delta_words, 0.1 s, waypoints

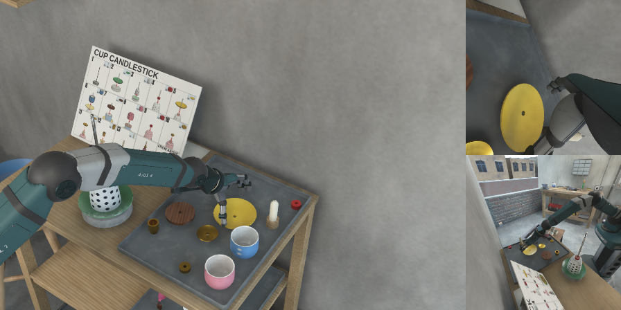R 38 1068 1068, 37 92 -13, 41 -3 91, 96, tips 15 -24 116, 21 117 117, 4 118 119. Base. Camera 1121, 2 64 77, 100 -3 0

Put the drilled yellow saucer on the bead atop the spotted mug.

R down 29 tipaway 0t500500500i500500500m500500500 B500500500
